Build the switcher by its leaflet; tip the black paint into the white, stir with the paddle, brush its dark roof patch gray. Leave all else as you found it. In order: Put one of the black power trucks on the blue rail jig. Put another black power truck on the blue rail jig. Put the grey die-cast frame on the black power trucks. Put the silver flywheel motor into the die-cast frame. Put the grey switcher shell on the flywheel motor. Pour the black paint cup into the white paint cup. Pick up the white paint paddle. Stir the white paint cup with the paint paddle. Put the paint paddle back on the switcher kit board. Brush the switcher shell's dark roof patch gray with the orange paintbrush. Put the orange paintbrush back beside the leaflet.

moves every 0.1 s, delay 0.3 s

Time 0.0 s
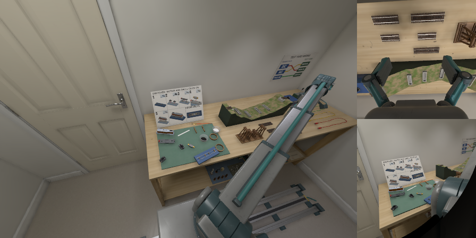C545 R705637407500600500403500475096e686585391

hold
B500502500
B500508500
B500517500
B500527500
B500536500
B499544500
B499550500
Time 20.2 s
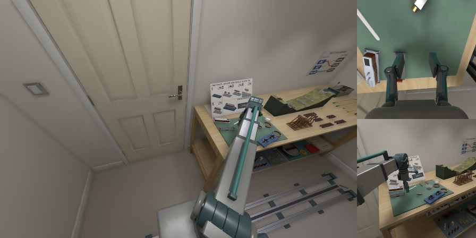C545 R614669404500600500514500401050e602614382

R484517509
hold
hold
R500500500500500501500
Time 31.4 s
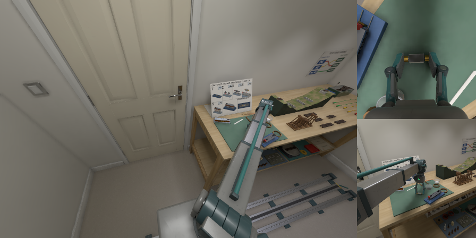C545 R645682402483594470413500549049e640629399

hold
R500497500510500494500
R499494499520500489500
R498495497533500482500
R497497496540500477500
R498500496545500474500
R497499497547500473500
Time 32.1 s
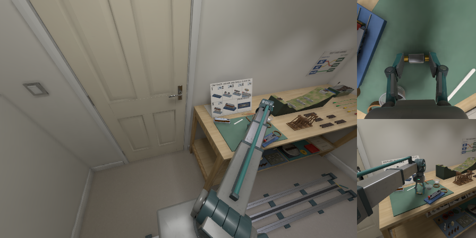C545 R645681402492599487413500549049e634625390

R497498496548500473500
R497498496546500474500
R498499495540500477500
R498502496532500481500
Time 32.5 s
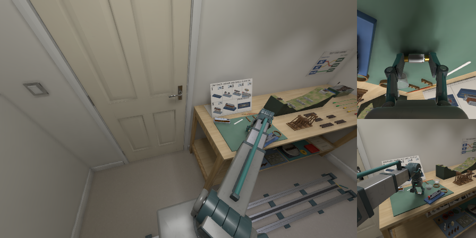C545 R644682401520591537413500549049e617629361

R499504496521501488500
R500505498
hold
R500503500
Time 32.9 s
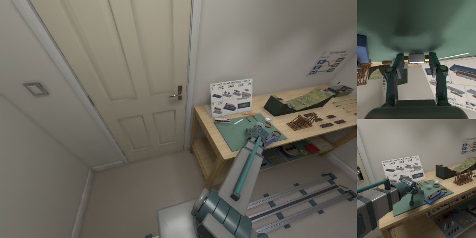C545 R644682400538563568413500549049e606643343

R500501500
hold
hold
R500501500499500500511
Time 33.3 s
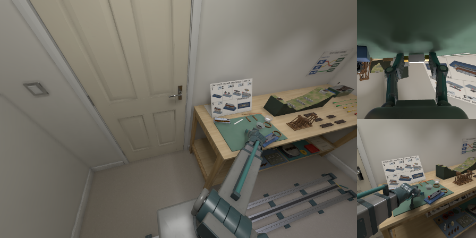C545 R644683399539560570413500549049e605645341

hold
hold
hold
hold
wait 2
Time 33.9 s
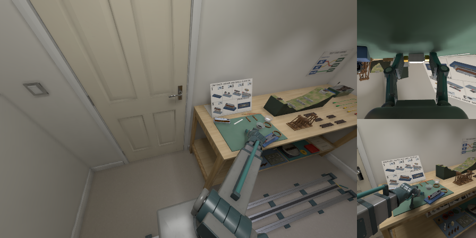C545 R644683399540560569413500549059e605645341

hold
R500486500498498499500
R500474500494495498473
R501470501483486493500
R501477502471476488500
R502487503463467486500
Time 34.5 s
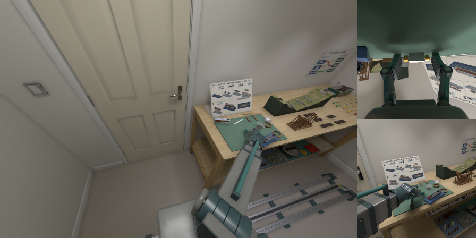C545 R644681399539561569413501548060e605641342

R502495503460462486500
R502499502460459489500
R502500502462456492500
R501500502464454496500
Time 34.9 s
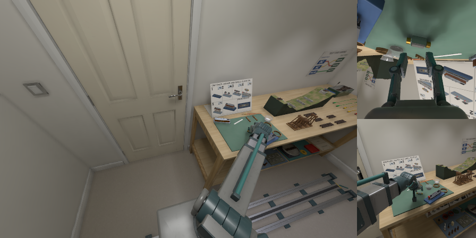C545 R644674400531577556405524519033e611628351

R501500503466453499500
R501500503469453502500
R501500503472455505500
R501499501478463506500
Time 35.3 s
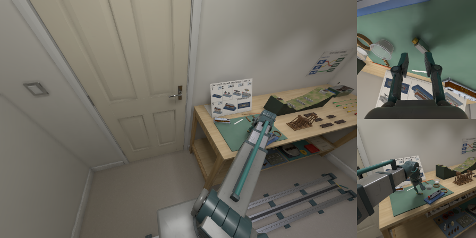C545 R645674401516594531413529460033e620621366

R501500501484472506500
R500500500491484504500
hold
hold
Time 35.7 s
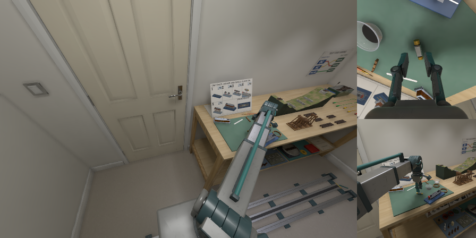C545 R645674401503600506442506419033e628618379

hold
hold
R500509501
R499518500
